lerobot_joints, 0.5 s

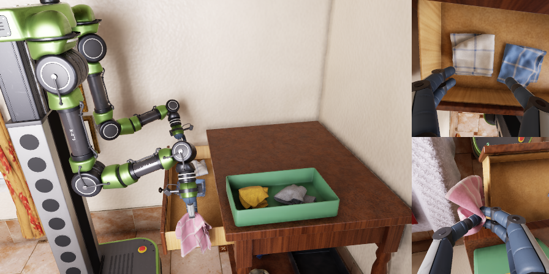R joints 7 -6 116 -34 -103 -102, 417 -309 816, 5 11 -99, 8 99 12, 0, tips 0 -6 141, 12 7 144, -12 6 144. L joints 23 -5 104 42 -106 67, 443 285 762, 21 -2 -98, -8 -100 0, 90, tips 0 54 146, 12 -53 147, -12 -52 147. Torso joints 601. Base. Camera 363 -1187 1542, 12 89 -43, 99 -16 -5
{"right_j1.pos": 7.4, "right_j2.pos": -6.0, "right_j3.pos": 115.8, "right_j4.pos": -34.1, "right_j5.pos": -103.2, "right_j6.pos": -101.9, "right_grip.pos": 0, "right_thumb_x.pos": 0.0, "right_thumb_y.pos": -5.6, "right_thumb_z.pos": 141.2, "right_index_x.pos": 11.5, "right_index_y.pos": 6.7, "right_index_z.pos": 144.4, "right_middle_x.pos": -11.5, "right_middle_y.pos": 5.8, "right_middle_z.pos": 143.9, "left_j1.pos": 23.4, "left_j2.pos": -5.0, "left_j3.pos": 103.8, "left_j4.pos": 41.9, "left_j5.pos": -105.9, "left_j6.pos": 66.7, "left_grip.pos": 71, "left_thumb_x.pos": 0.0, "left_thumb_y.pos": 54.2, "left_thumb_z.pos": 145.6, "left_index_x.pos": 11.5, "left_index_y.pos": -52.5, "left_index_z.pos": 146.9, "left_middle_x.pos": -11.5, "left_middle_y.pos": -52.3, "left_middle_z.pos": 146.9, "t1.pos": 600.6, "forward.pos": 0.0, "left.pos": 0.0, "turn_left.pos": 0.0}

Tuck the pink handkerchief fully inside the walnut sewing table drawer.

{"right_j1.pos": 2.0, "right_j2.pos": -6.3, "right_j3.pos": 116.6, "right_j4.pos": -33.8, "right_j5.pos": -105.9, "right_j6.pos": -97.0, "right_grip.pos": 0, "right_thumb_x.pos": 0.0, "right_thumb_y.pos": 15.2, "right_thumb_z.pos": 129.0, "right_index_x.pos": 11.5, "right_index_y.pos": -12.0, "right_index_z.pos": 134.9, "right_middle_x.pos": -11.5, "right_middle_y.pos": -11.9, "right_middle_z.pos": 134.5, "left_j1.pos": 23.4, "left_j2.pos": -5.0, "left_j3.pos": 103.8, "left_j4.pos": 41.9, "left_j5.pos": -105.9, "left_j6.pos": 66.7, "left_grip.pos": 71, "left_thumb_x.pos": 0.0, "left_thumb_y.pos": 54.0, "left_thumb_z.pos": 145.9, "left_index_x.pos": 11.5, "left_index_y.pos": -52.4, "left_index_z.pos": 147.0, "left_middle_x.pos": -11.5, "left_middle_y.pos": -52.7, "left_middle_z.pos": 146.9, "t1.pos": 600.6, "forward.pos": 0.0, "left.pos": 0.0, "turn_left.pos": 0.0}
